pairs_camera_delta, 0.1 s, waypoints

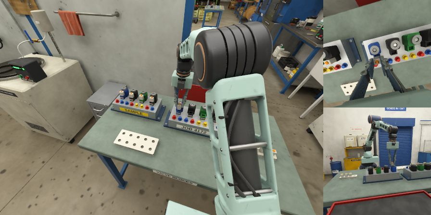R 101 -24 726, 1 72 69, 96 18 -20, 23. Base. Head 17 44. Camera 640, 0 -72 -69

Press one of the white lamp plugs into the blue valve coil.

position x=+1 y=+1 z=+1 grip=-10 | base forward=+0 left=+0 turn_left=+0.0 | head pan=+0.3 tilt=-0.3
